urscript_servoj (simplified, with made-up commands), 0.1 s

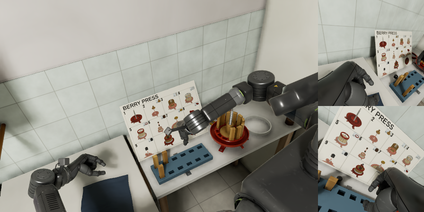R joints 88 15 -96 103 50 -94 106, 472 -2 147, -1 0 -100, 96 -29 -1, 11, tips 15 28 124, 15 65 125, 7 43 74, -10 40 66, -22 39 60. L joints 67 60 -64 59 135 -73 -20, 520 359 191, -29 -69 -67, -92 38 0, 11, tips 15 -28 124, 15 -66 126, 6 -43 74, -10 -40 66, -22 -39 59. Torso joints 316. Base. Camera -66 387 883, 69 -37 -62, -54 -83 -10
right: servoj([1.5445, 0.2584, -1.6807, 1.7917, 0.8791, -1.6421, 1.8486])
right: rq_move(226)
right: set_thumb([0.015, 0.028, 0.124])
right: set_index([0.015, 0.065, 0.125])
right: set_middle([0.007, 0.043, 0.074])
right: set_ring([-0.010, 0.040, 0.066])
right: set_little([-0.022, 0.039, 0.060])
left: servoj([1.1668, 1.0547, -1.1209, 1.0263, 2.3506, -1.2719, -0.3552])
left: rq_move(225)
left: set_thumb([0.015, -0.028, 0.124])
left: set_index([0.015, -0.066, 0.126])
left: set_middle([0.006, -0.043, 0.074])
left: set_ring([-0.010, -0.040, 0.066])
left: set_little([-0.022, -0.039, 0.059])
set_torso([0.316])
set_base([0.000, 0.000, 0.0000])

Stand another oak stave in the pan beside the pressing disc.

right: servoj([1.5343, 0.1223, -1.7004, 1.6225, 0.8663, -1.5487, 1.7730])
right: rq_move(227)
right: set_thumb([0.015, 0.028, 0.125])
right: set_middle([0.007, 0.044, 0.075])
right: set_little([-0.021, 0.039, 0.059])
left: servoj([1.1649, 1.0539, -1.1212, 1.0252, 2.3510, -1.2711, -0.3564])
left: rq_move(224)
set_base([0.000, 0.000, 0.0001])
